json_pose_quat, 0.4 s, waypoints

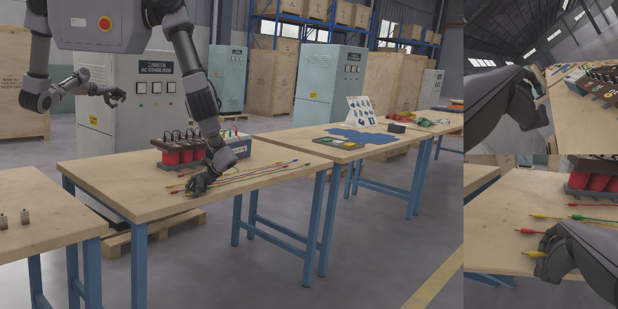R 127 -291 -3, -37 31 -87, 78 61 -11, 0, tips 16 34 107, 22 55 108, 5 44 72, -11 40 64, -27 37 57. L 512 171 285, 43 -43 -80, -61 51 -60, 10, tips 15 -29 108, 22 -64 109, 5 -44 75, -11 -40 66, -27 -37 59. Base. Camera -1229 -610 552, 96 12 -26, 14 -99 7
{"right": {"position": [0.127, -0.291, -0.003], "rotation": [0.244, -0.438, -0.863, -0.058], "gripper": 0.000, "thumb": [0.016, 0.034, 0.107], "index": [0.022, 0.055, 0.108], "middle": [0.005, 0.044, 0.072], "ring": [-0.011, 0.040, 0.064], "little": [-0.027, 0.037, 0.057]}, "left": {"position": [0.512, 0.171, 0.285], "rotation": [0.112, -0.393, 0.862, -0.299], "gripper": 0.010, "thumb": [0.015, -0.029, 0.108], "index": [0.022, -0.064, 0.109], "middle": [0.005, -0.044, 0.075], "ring": [-0.011, -0.040, 0.066], "little": [-0.027, -0.037, 0.059]}, "base": [0.000, 0.000, 0.000]}

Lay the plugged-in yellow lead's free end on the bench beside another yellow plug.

{"right": {"position": [0.137, -0.290, 0.027], "rotation": [0.245, -0.439, -0.862, -0.059], "thumb": [0.017, 0.042, 0.105], "index": [0.022, 0.049, 0.106], "middle": [0.005, 0.044, 0.067], "ring": [-0.011, 0.040, 0.059], "little": [-0.027, 0.037, 0.054]}, "left": {"position": [0.512, 0.172, 0.285], "thumb": [0.015, -0.028, 0.108], "index": [0.023, -0.064, 0.109], "ring": [-0.011, -0.040, 0.068], "little": [-0.028, -0.037, 0.059]}}
